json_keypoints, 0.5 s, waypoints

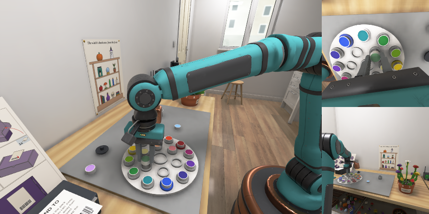R 641 524 64, 0 0 -100, 92 39 0, 28. Camera 414 820 417, 46 -78 -42, -86 -52 2
{"arm": {"points": [641.5, 524.0, 183.6, 619.2, 514.2, 63.7, 663.3, 532.8, 63.5]}}

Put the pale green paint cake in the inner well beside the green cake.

{"arm": {"points": [640.1, 522.3, 149.4, 630.6, 517.9, 29.4, 649.0, 525.7, 29.3]}}
